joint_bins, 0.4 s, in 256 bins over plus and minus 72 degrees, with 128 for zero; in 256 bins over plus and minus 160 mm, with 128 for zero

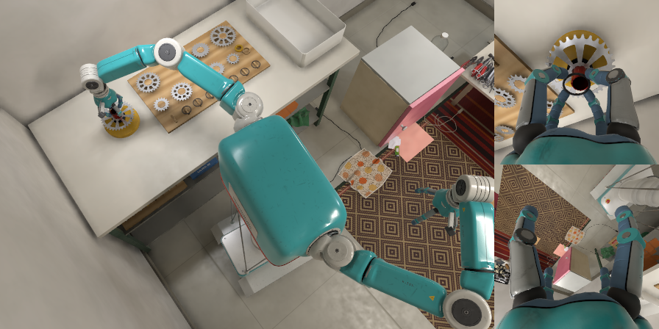R joints 113 84 -81 114 -60 98 145, 375 -304 283, 0 0 -100, 0 100 0, 126, tips 0 -73 123, 72 0 123, 0 72 123, -72 0 123. L joints 90 130 111 61 62 78 35, -361 633 121, 0 -1 -100, -93 -36 1, 38, tips 0 26 123, 26 0 123, 0 -26 123, -25 0 123. Torso joints 387. Base. Camera -237 -268 1332, 17 33 -93, 87 -49 -1

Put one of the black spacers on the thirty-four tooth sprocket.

128 128 128 128 128 128 128 255 128 128 128 128 128 128 128 128 128 128 128 128 130 131 128 122 125 128 126 46 128 128 128 128 128 128 128 128 128 128 128 128 128 128 128 128
